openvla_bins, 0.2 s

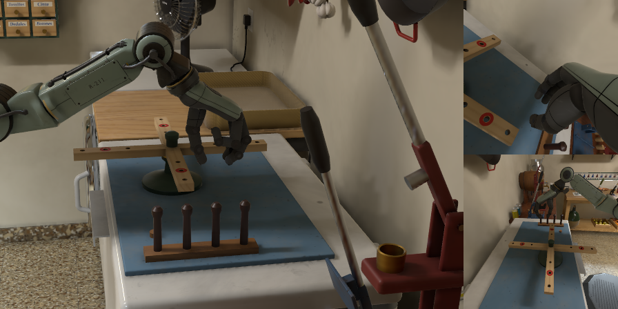R -33 1 1474, -3 93 36, 97 -7 25, 34, tips 19 30 148, 30 83 150, 8 83 150, -13 49 80. Base. Camera 681, 3 -94 -35

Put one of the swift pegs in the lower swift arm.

145 145 99 128 110 121 76 128 128 128 128 128 128 128 128 128 128 128 128 128 128 128
